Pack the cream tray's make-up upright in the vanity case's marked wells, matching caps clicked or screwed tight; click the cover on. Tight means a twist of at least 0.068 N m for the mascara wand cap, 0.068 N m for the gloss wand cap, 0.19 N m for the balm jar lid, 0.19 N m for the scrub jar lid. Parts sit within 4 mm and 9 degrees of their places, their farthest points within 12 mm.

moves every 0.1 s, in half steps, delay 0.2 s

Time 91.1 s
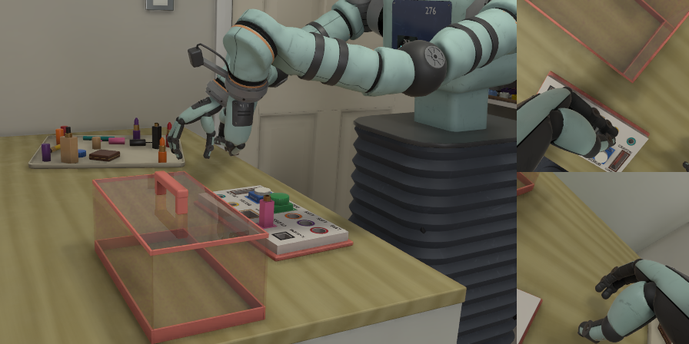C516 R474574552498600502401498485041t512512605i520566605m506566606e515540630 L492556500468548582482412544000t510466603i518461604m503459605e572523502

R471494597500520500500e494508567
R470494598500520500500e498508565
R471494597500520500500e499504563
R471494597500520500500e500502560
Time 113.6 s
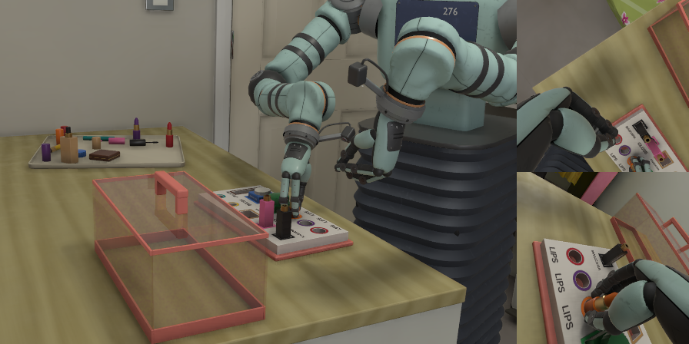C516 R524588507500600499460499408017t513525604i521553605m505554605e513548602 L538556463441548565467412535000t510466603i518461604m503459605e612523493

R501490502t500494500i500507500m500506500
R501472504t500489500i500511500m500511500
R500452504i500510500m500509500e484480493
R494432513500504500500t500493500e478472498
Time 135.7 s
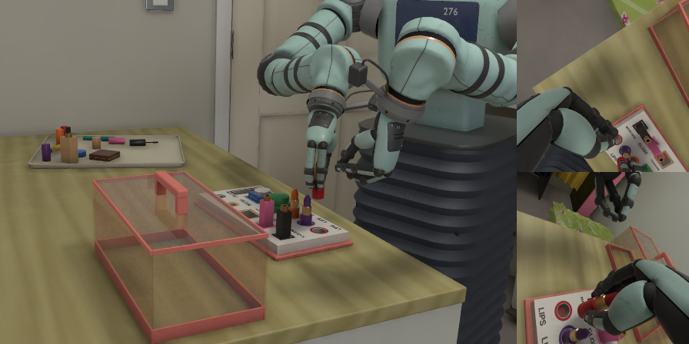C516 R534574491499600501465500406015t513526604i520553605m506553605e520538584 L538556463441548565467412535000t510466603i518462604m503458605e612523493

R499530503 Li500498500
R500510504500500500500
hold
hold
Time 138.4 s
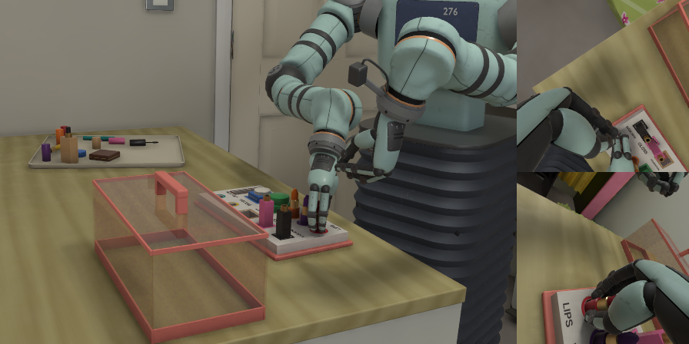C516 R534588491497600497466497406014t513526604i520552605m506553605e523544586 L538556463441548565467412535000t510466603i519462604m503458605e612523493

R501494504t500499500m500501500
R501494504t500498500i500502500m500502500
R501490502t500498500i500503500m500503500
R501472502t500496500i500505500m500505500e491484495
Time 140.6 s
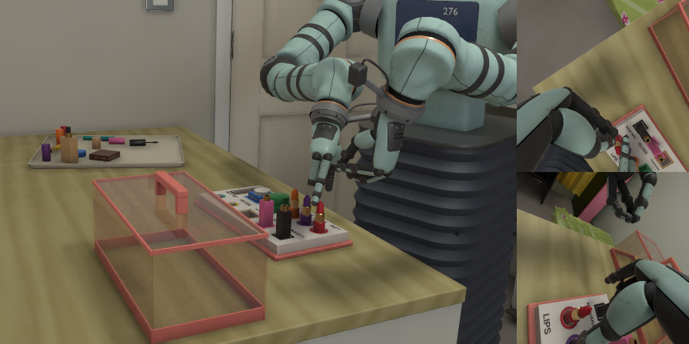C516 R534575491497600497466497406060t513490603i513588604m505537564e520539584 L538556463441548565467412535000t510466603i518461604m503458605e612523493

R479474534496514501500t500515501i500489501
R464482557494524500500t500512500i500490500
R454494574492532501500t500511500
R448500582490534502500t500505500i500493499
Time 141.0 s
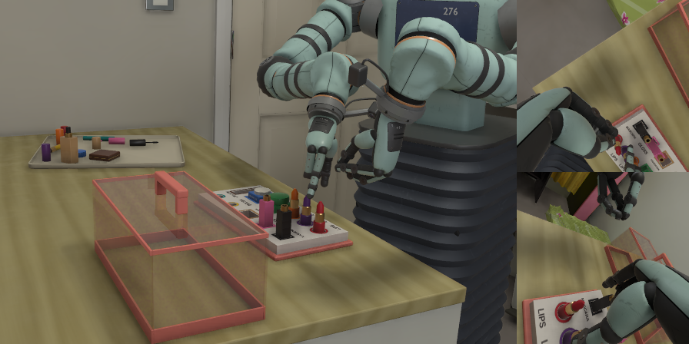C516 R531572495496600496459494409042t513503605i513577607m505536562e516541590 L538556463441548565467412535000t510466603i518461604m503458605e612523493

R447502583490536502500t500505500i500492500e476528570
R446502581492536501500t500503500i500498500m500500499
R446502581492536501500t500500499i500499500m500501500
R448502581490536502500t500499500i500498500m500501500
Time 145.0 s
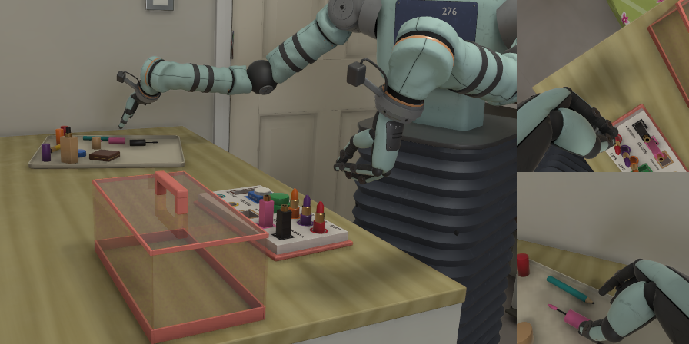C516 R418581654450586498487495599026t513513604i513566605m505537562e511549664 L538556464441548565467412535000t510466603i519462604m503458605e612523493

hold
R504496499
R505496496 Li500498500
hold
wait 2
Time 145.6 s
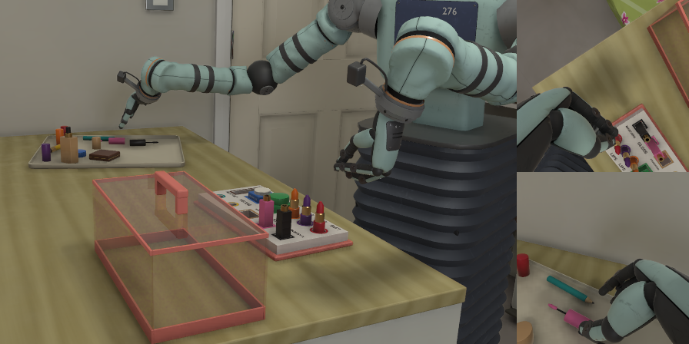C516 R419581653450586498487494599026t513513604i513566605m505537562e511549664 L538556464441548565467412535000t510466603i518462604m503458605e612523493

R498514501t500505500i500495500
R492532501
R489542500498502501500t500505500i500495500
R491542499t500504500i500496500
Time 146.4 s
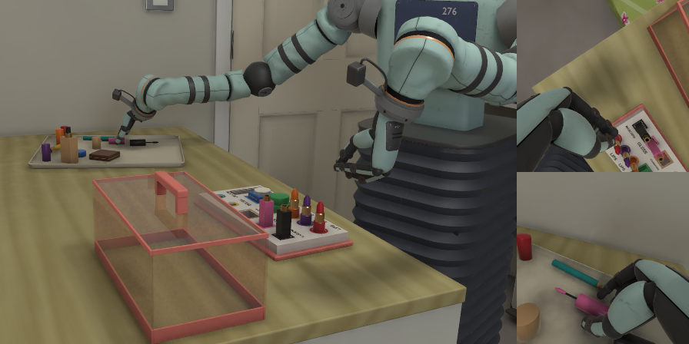C516 R415593653450586498488495599016t513519605i513558605m505536562e509550659 L537556463441548565467412535000t510466603i518462604m503458605e612523493

Rm500500498
R502498499t499501500i500501500m500500501
Rt499503500i500498500
R502498499500502500500t499505500i500496500
R503498501497502499500t499505500
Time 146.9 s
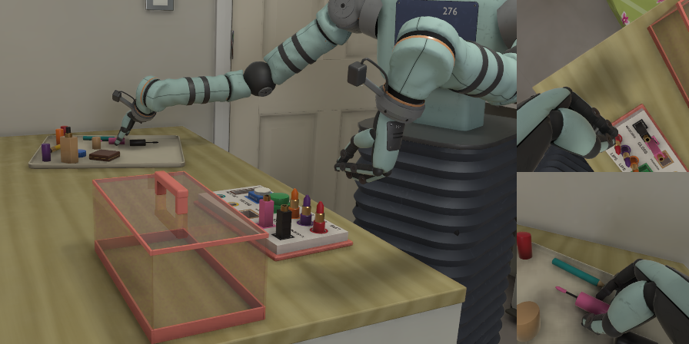C516 R415593653450586498488495599013t514521605i513557605m505536561e509550659 L538556463441548565467412535000t510466603i518462604m503458605e612523493

R503498501500500500500t499505500i500496500
R503498501502498499500t499505500i500496500
R503498501502498499500t499502499i500499499
Rt499504499i500497499m500500498
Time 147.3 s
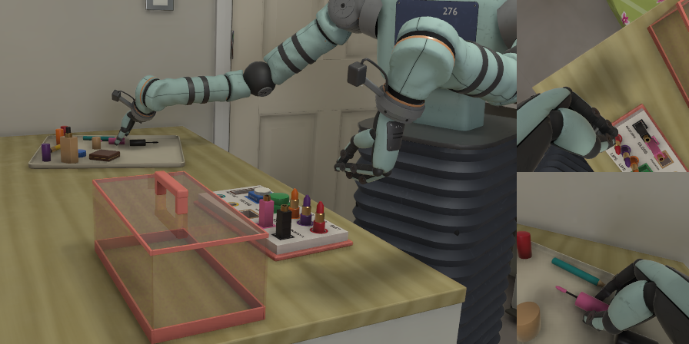C516 R415593653450587498488496599007t514525605i513553605m505536562e509550659 L538556463441548565467412535000t510466603i518461604m503458605e612523493

Rt499506498i501496499
Rm500500497
R502494499
R505474496503498501500
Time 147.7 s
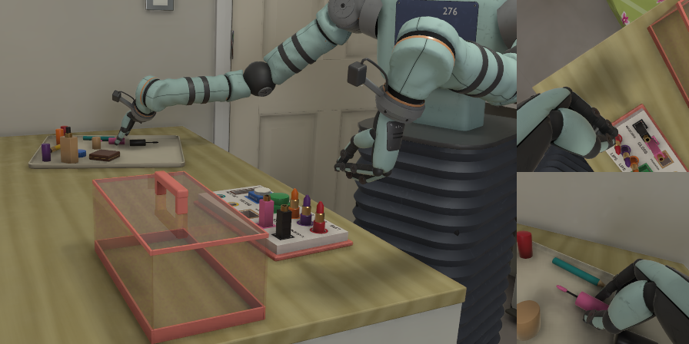C516 R415593653450587498488495599006t514526605i513553605m505536561e509550659 L538556463441548565467412535000t510466603i518461604m503458605e612523493

R510452487505494502500e502496510
R525456465513486501500e508504510
R538472442522478502500e514516503
R541482435525474503500e516520498
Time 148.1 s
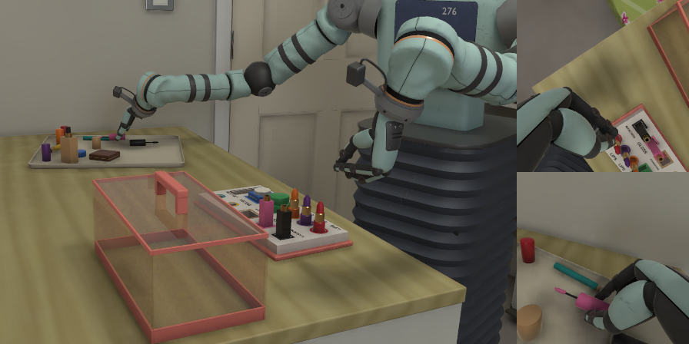C516 R417587651450586499484492598006t513526604i513553605m505536559e510550661 L537556464441548565467412535000t510466603i518461604m503458605e612523493

R542484432527474502500e514516497
R542486432527474502500
R542486432525474503500
R540484433525472503500
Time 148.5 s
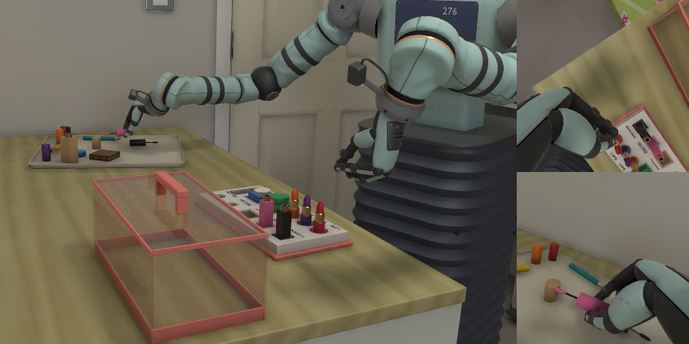C516 R426584637447585506466472590006t513526604i513553605m505536559e514554661 L538556463441548565467412535000t510466603i518461604m503458605e612523493

R541486435527472502500t501504499i500495499m500500499e503506492
R543486434527474502500e500504489
R542484432525474503500e499504486 Lt501497500
R542486432525474503500e496504484 Li500499500
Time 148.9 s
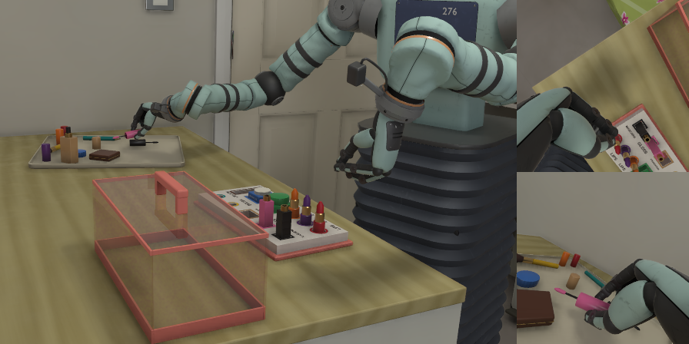C516 R435581622443582512450455574006t513526604i513553606m505537559e516556660 L538556464441548565467412535000t510466603i518461604m503458605e612523493

R541486435527474502500e494502485
R541486435527472502500e493500483
R543486434525472503500e493500481
R544486436525474503500e489498478
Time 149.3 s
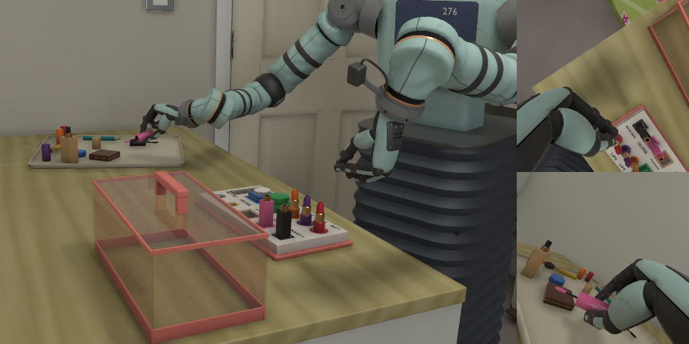C516 R444579607439577516438440551006t514526604i513553606m505536558e515557657 L538556463441548565467412535000t510466604i518461604m503458605e612523493

R541484435525474503500
R541486435525474503500
R541486435527474502500
R541486435527472502500e480490471
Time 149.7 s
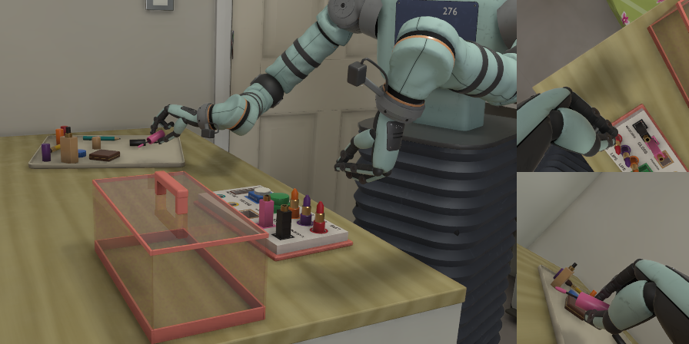C516 R453576592433572518432431525006t514526604i513553606m505536558e513557652 L538556463441548565467412535000t510466604i518461604m503458605e612523493

R542486436525472503500e478486472
R542486436524474501500e481488469
R542484436526474501500e482488464
R542484436527472502500e481486462
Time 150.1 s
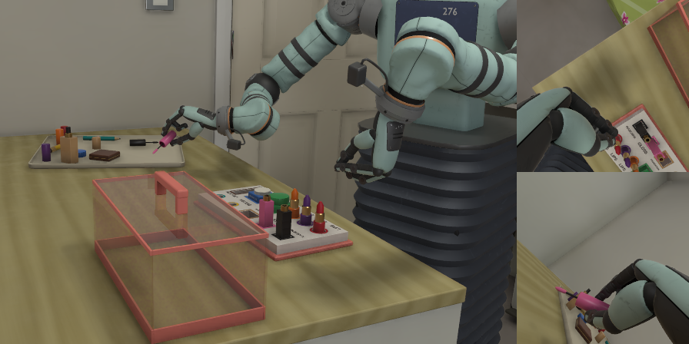C516 R462573578427567518432427496006t514526604i513553606m505536558e510555645 L538556463441548565467412535000t510466604i518461604m503458605e612523493

R541486435525472503500e482484460
R542486436525474503500e483484457 Lt501498499
R542486436527474502500e483482457
R542486436526472501500e484480455
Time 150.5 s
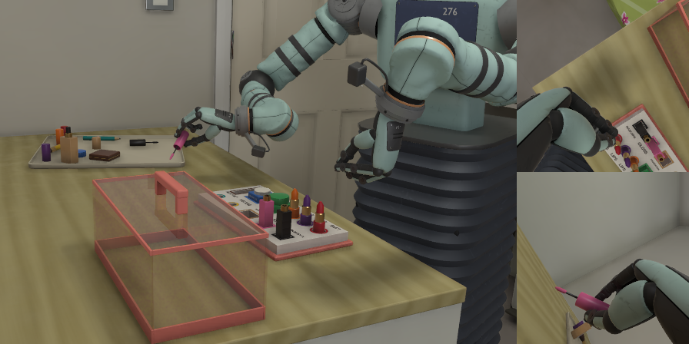C516 R471570563423561515437429468006t514526604i513553606m505536558e506552637 L538556463441548565467412535000t510466604i518461604m503458605e612523493

R542486436524472501500e484476455
R542486436525474503500e485476450
R542484436527474502500
R541484435526472501500
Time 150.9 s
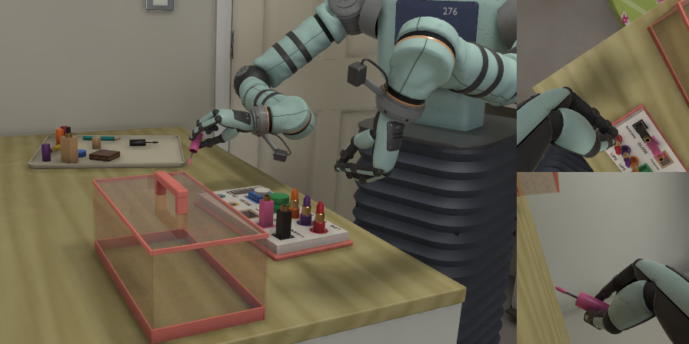C516 R480568549418557511448437443006t514526604i513553606m505536558e503547626 L538556463441548565467412535000t510466603i518462604m503458605e612523493

R540484437524472501500
R540486437525474503500e492464447
R542486436527474502500e493460443
R542484436526472501500
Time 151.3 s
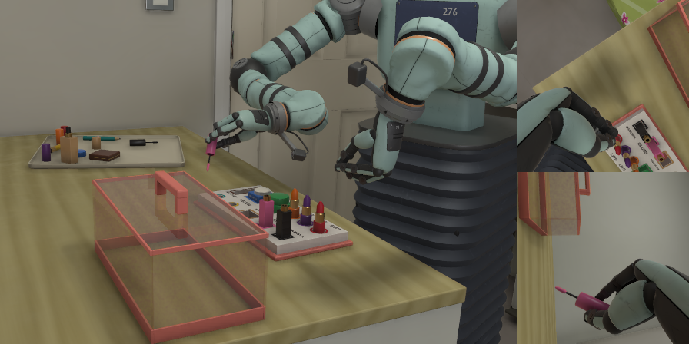C516 R489565534415553505463449422006t514526604i513553606m505536558e502541615 L538556463441548565467412535000t510466603i518462604m503458605e612523493

R542484436526472501500
R540484437526474501500 Li501498500
R541486439526474501500e504456445
R541484439525472503500e506450444
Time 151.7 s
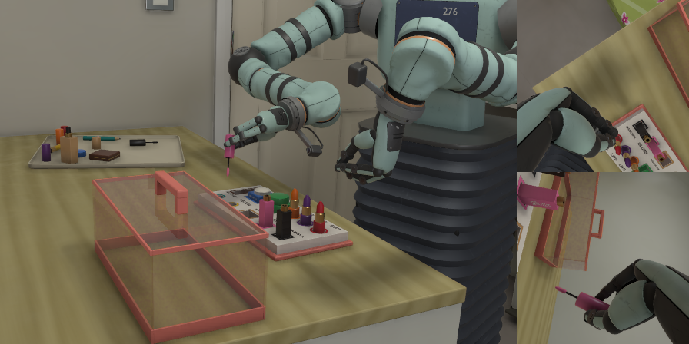C516 R498563519414551499482467407006t514526604i513553606m505536558e502534603 L538556463441548565467412535000t510466603i518462604m503458605e612523493

R540482437525472503500e511452446
R540482437526472501500e516456447
R539486442524474501500e517458450
R532496455520480501500
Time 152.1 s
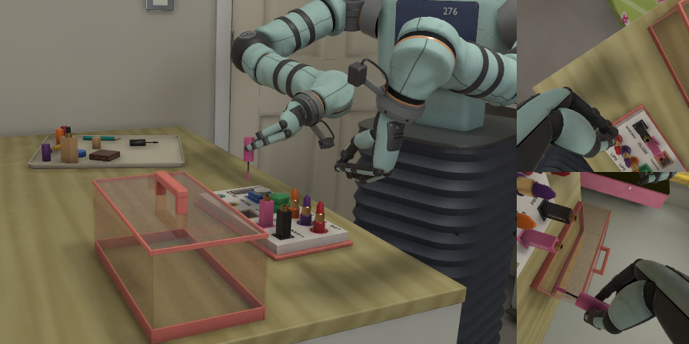C516 R507560505413549491502486401006t514526604i513553606m505536558e505524591 L538556463441548565467412535000t510466603i519462604m503458605e612523493

R521502470513486499500
R511502485506492500500
hold
hold
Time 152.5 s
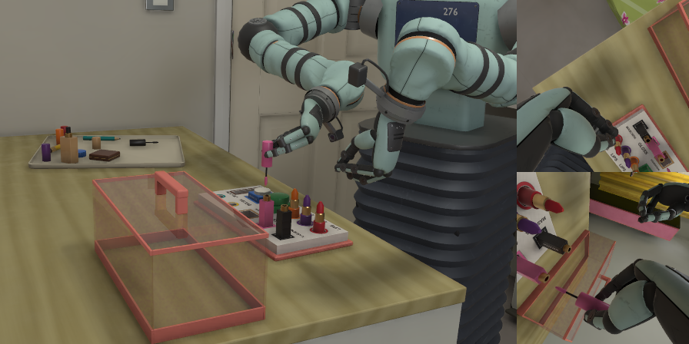C516 R513560495414550486516499401006t514526604i513553606m505536558e508520585 L538556463441548565467412535000t510466603i519462604m503458605e612523493

hold
Li500498500
hold
R500498504
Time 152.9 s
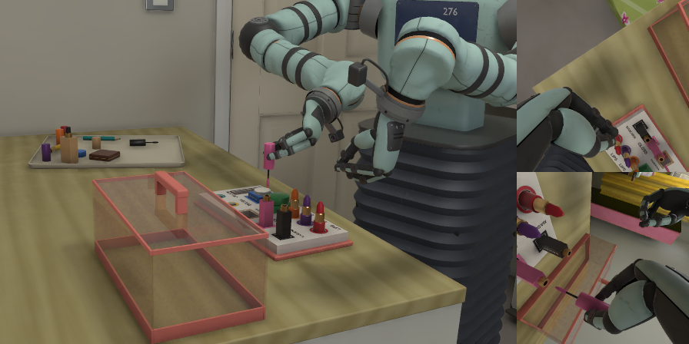C516 R513560495415550486516500401006t514526604i513553606m505536558e508520585 L538556463441548565467412535000t510466603i518462604m503458605e612523493

hold
R500496504
hold
hold
hold
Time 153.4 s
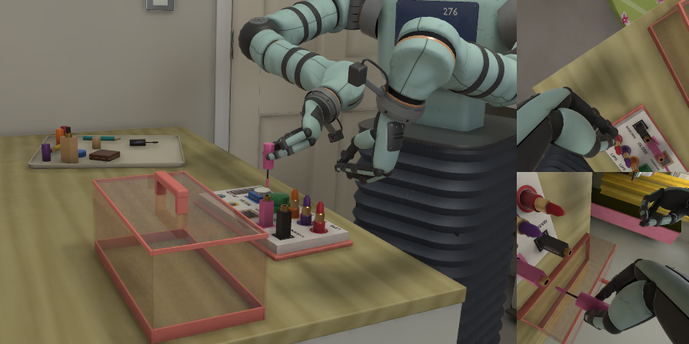C516 R513560495415550486516500401006t514526604i513553606m505536558e508520585 L538556463441548565467412535000t510466603i518462604m503458605e612523493

R501506504497500499500
R501514504
R501516504
R501516504
R501524504
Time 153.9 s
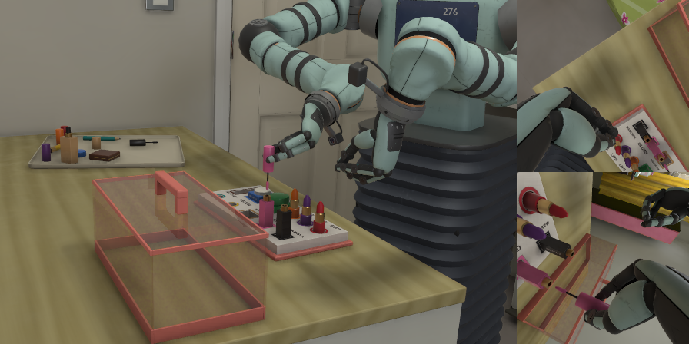C516 R513562495415550485516499401006t514526604i513553606m505536558e508521586 L538556463441548565467412535000t510466603i518462604m503458605e612523493

R501532502
R503532501
R501528502e509508496
R501518502
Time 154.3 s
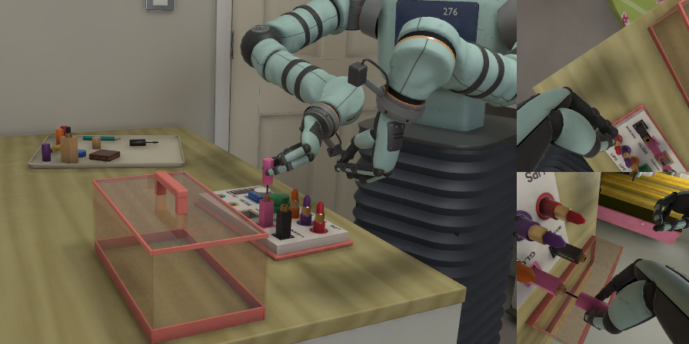C516 R513569495415550485516499401006t514526604i513553606m505536558e510525585 L538556463441548565467412535000t510466603i518461604m503458605e612523493

R501510504
R501504504
hold
hold
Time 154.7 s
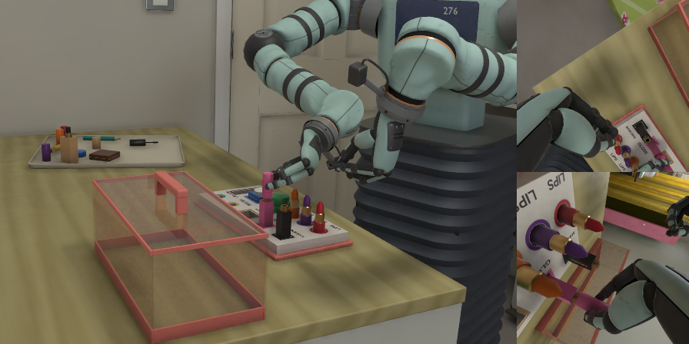C516 R513573495415550485516499401006t514526604i513553606m505536558e510526585 L538556463441548565467412535000t510466603i518461604m503458605e612523493

Rt500503499i501496499
R503496503t500501500i500499500
R503494503t500499500i500501500
Rt500499500i500501500
R503494503t500498500i500502500
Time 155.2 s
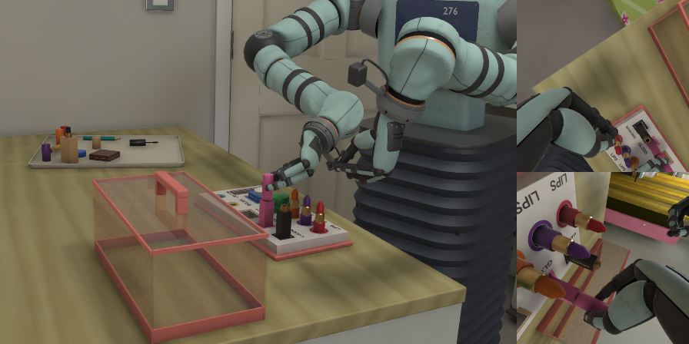C516 R513573495415550485516499401007t514525605i513553606m505536558e511526585 L538556463441548565467412535000t510466603i518461604m503458605e612523493

R505492502t500497500i500503500
R515484505t500496500i500505500m500500501
R524472508m500500502
R531466507t499498500
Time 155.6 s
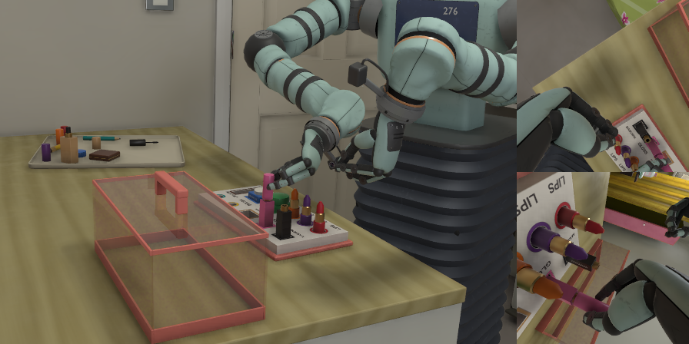C516 R514572496415550485516499401011t514523605i513556606m505536558e511526585 L538556463441548565467412535000t510466603i518461604m503458605e612523493

R530468505m500500502
R519478505m500500502
hold
Ri500499500
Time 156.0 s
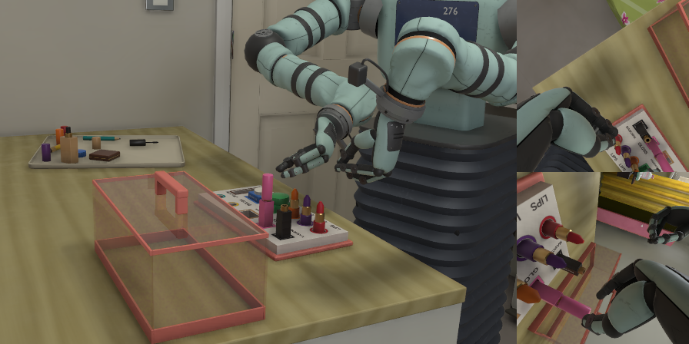C516 R520566497415550485516499401015t513520605i513559606m505536561e511526584 L538556463441548565467412535000t510466603i518461604m503458605e612523493

Rm500500501
Li500499500
B496495506
B488484518
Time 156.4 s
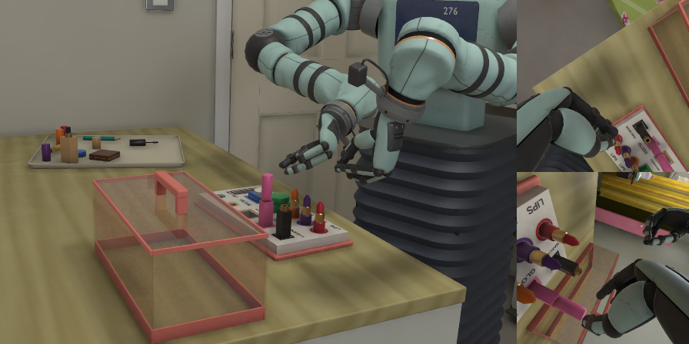C516 R520566497415550485516499401015t513520605i513558606m505536562e511526584 L538556463441548565467412535000t510466603i518461604m503458605e612523493

B479472531
B472463541
B468457547
B466454550
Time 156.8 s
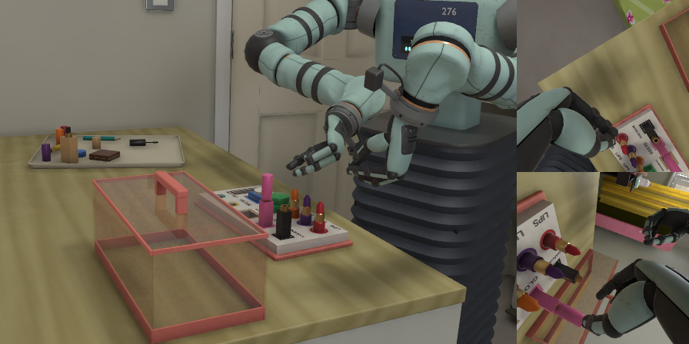C516 R526566500416550480523499403015t513520605i513558606m505536562e510526589 L546557467437548561465412532000t510466603i518461604m503458605e619524507

B467455550
B470460545
B476468536
B483478524
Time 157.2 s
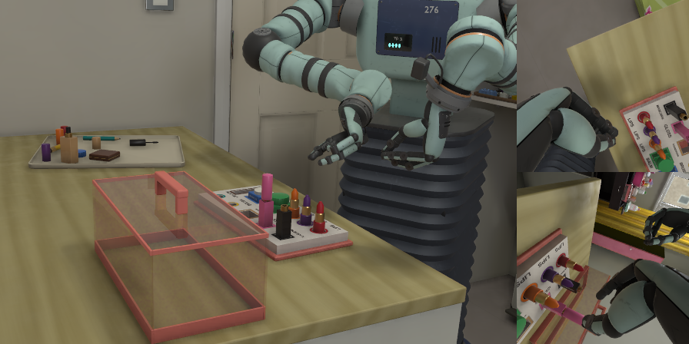C516 R537565513420550467537498407015t513520605i513558606m505536562e509526597 L561556484428548550460412527000t510466603i518461604m503458605e628523532

B492489511
R504500494500500500500
hold
R504498499
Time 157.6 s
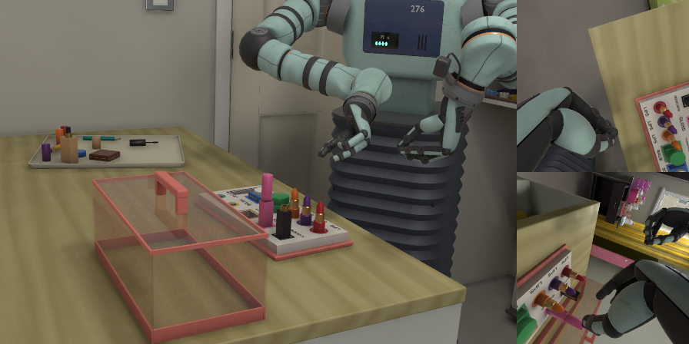C516 R540565519422550462543498410015t513520605i513558606m505536562e508526599 L566556491425548546458412525000t510466603i518461604m503458605e629523540

hold
hold
hold
hold
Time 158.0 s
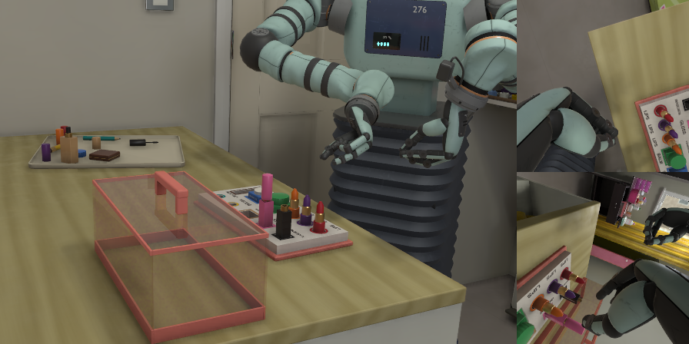C516 R541566517422550462543498410015t513520605i513558606m505536562e508526599 L567556490425548546459412524000t510466603i518461604m503458605e630523540

hold
hold
L491502514
L479508528501500502500
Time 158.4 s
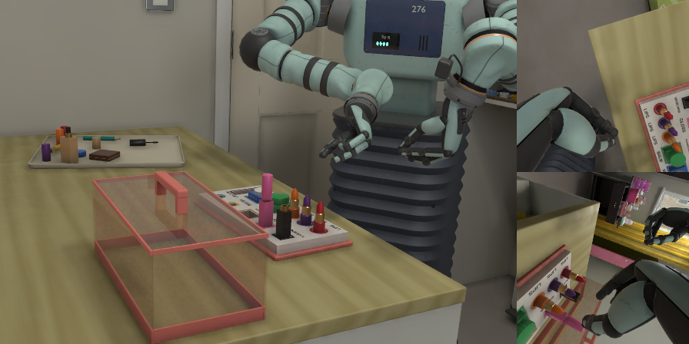C516 R540566517422550462543498410015t513520605i513558606m505536562e508526599 L567556490425548546459412524000t510466603i518461604m503458605e629523540

L474510532
L476508527501500502500
L487504516
L497498508
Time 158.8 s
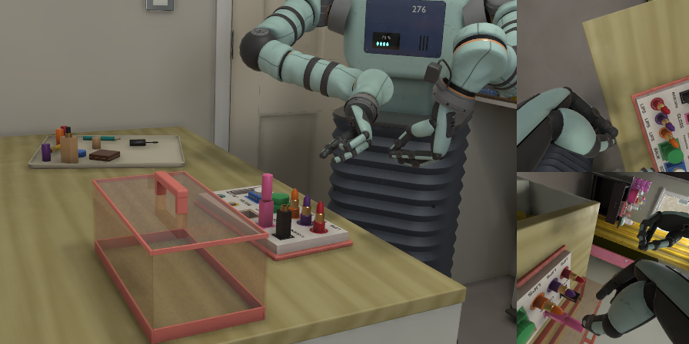C516 R541566518422550462543498410015t513520605i513558606m505536562e508526599 L562559495425547546459412524000t510466603i518461604m503458605e629527542

hold
hold
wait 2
L500494506
hold
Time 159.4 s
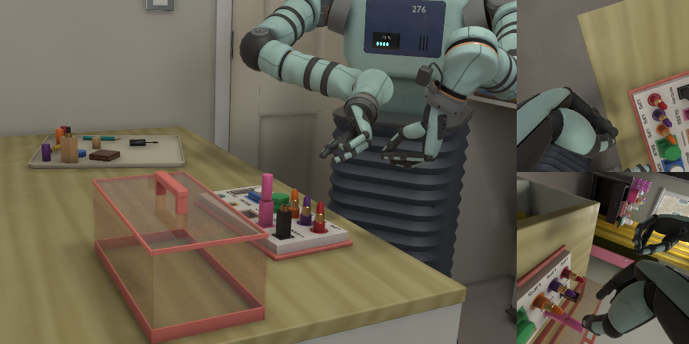C516 R540566517422550462543498410015t513520605i513558606m505536562e508526599 L561559496425547547460412524000t510466603i518461604m503458605e628528542

L500496504
hold
hold
hold
Rt500497501i500505501m500500504
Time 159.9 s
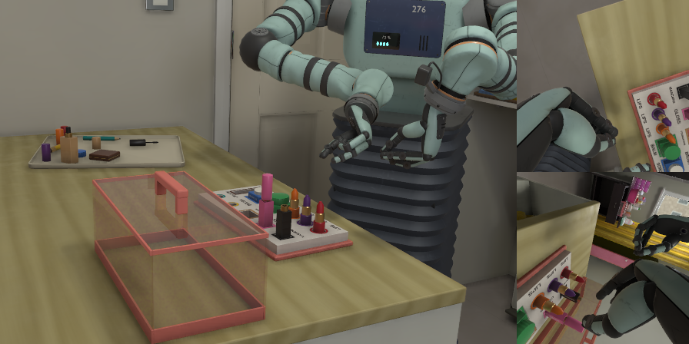C516 R540566517422550462543498410015t513520605i513558606m505536562e508526599 L561559496425547547460412524000t510466603i518461604m503458605e628528542

Rt500488501i500515501m499502517
Rt500477500i503523500m498519535
Rt500474498i506524498m500544537
Rt500480497i505517497m501549524
Ri504508498m502533508
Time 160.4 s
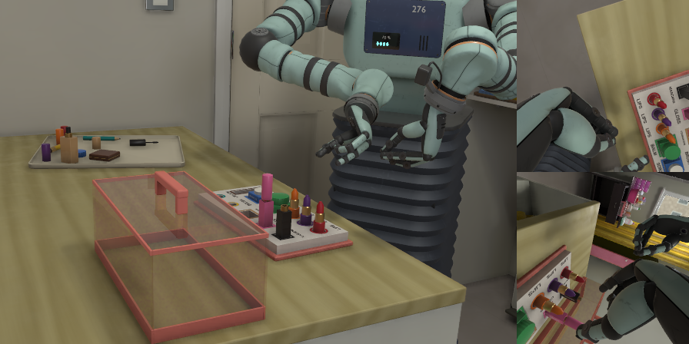C516 R540566517422550462543498410054t513500606i516581606m504553597e508526599 L561559496425547547460412524000t510466603i518461605m503458605e628528542

Ri502503499m501517500
hold
hold
R482498515497508497500t500510502i500495501m500494500
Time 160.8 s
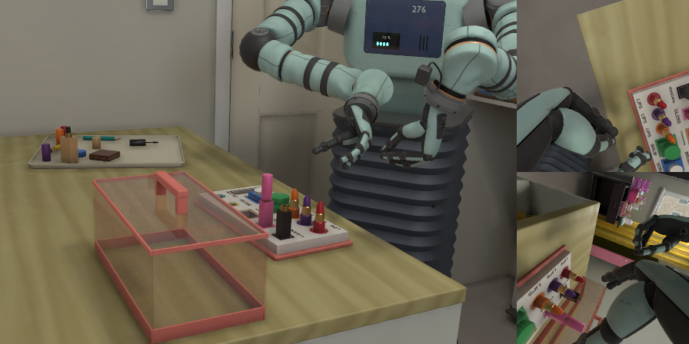C516 R540566517422550462543498410081t513490603i520588605m505588605e508526599 L561559496425547547460412524000t510466603i518461605m503458605e628528542

R460498531493516492500t500516502i500489501m500488500
R443498542489524489500t500516501i500489500m500488500 Lt501497499
R434500550489528487500t500511500m500488500e464524540
R428502552488530485500t500503500i501493499m500490500e462522545
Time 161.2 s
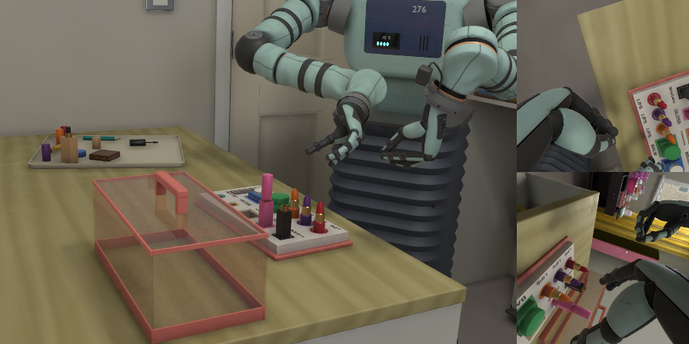C516 R533566523421553468532492406063t513503605i519577606m505579605e503529604 L561559496425547547460412524000t510466603i518461605m503458605e628528542

R424500553488532485500t500504500i501496500m500495500e463526549
R425500555486534486500i500495500m500496500e467526552
R427500554486532486500t500501500i500499500m500499500e470524550
R427500554486532486500t500505500i500497500m500497500e471520552
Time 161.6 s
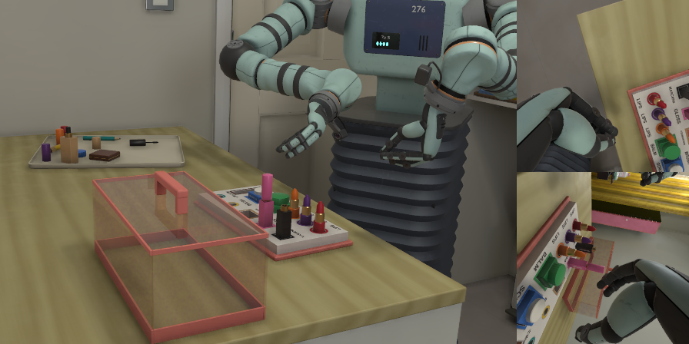C516 R516567535422560482508480402050t513509605i520571605m505570605e494535615 L561559496425547547460412524000t510466603i518460605m503458605e628528542

R425500555488532485500t500500499i500499500m500499500e474518553
R424500553489532487500t500504500i500497500m500497500e475514553
R424500553487534488500t500499500i500499500m500501500e479512551
R427500554486532486500m500501500e479508551
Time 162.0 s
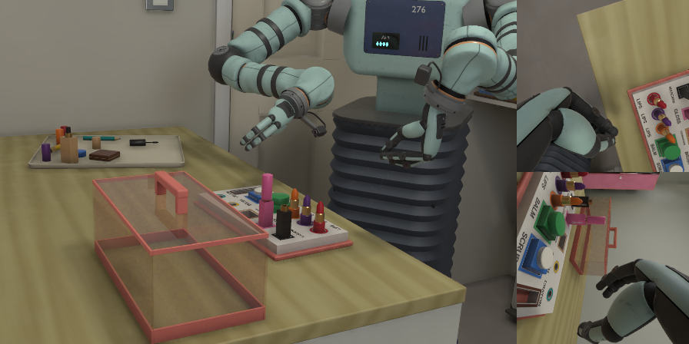C516 R499568546427568494482472406045t513511604i520569605m505568605e487539628 L560559496425547547460412524000t510466603i518460605m503458605e628528542

R427500554488532485500m500501500e480504553 Lt502497500
R424500553489532487500e483504550
R424498553489532487500e483500550
R425500555488532485500e483496550
